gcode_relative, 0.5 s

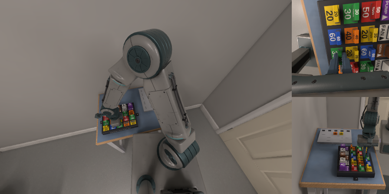R 254 321 61, 1 0 -100, 98 19 1, 8. Camera -3 147 710, 59 -3 -81, -5 -100 0

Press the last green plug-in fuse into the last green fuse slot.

G91 G1 X0.3 Y0.4 Z-15.7 A0.0 B0.0 C0.0 S0.0
